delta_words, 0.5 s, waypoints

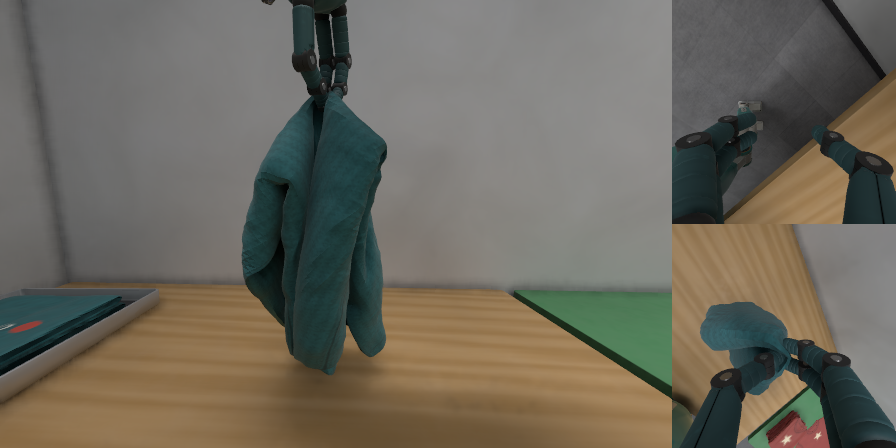R -14 -120 330, 7 91 40, 43 -39 81, 0, tips 0 -7 145, 12 5 147, -12 5 146. L -356 223 -157, -1 100 0, -61 -1 79, 61, tips 0 40 146, 12 -38 146, -12 -38 147. Base. Head -38 8. Camera 305, 0 14 99, 100 0 0

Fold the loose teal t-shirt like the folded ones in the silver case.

R left 71 up 1 near 14 ccw 5t500528482i500476486m500477487 L right 0t500500500i500500500m500499500 B485479453
